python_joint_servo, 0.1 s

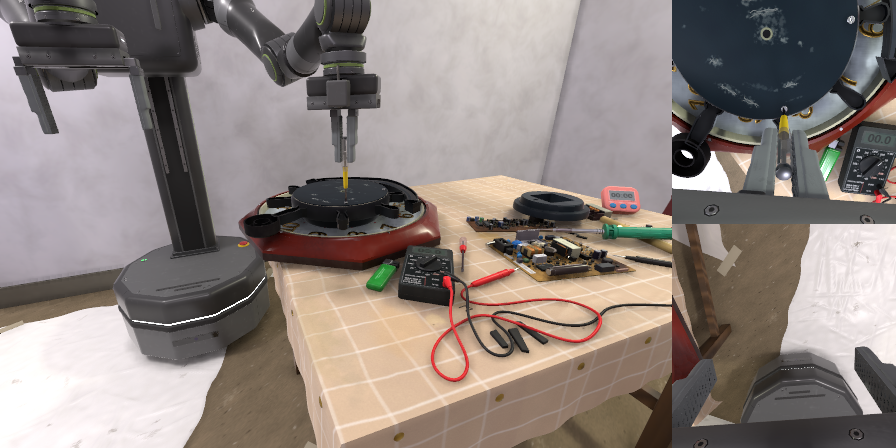R joints 55 -18 62 -6 -115 24, 598 26 782, 0 0 -100, 0 -100 0, 110. L joints 50 25 48 22 -100 -39, 658 385 716, -1 0 -100, 56 83 -1, 10. Torso joints 576. Camera 1150 207 795, -89 28 -36, 32 95 -3
right.servo_j([0.962, -0.321, 1.084, -0.102, -2.004, 0.418])
right.gripper.move(0.110)
left.servo_j([0.866, 0.445, 0.836, 0.380, -1.740, -0.684])
left.gripper.move(0.010)
torso.move(0.576)

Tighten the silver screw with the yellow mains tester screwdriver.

right.servo_j([0.963, -0.320, 1.082, -0.101, -2.003, 0.419])
left.servo_j([0.861, 0.444, 0.839, 0.376, -1.737, -0.793])
left.gripper.move(0.001)
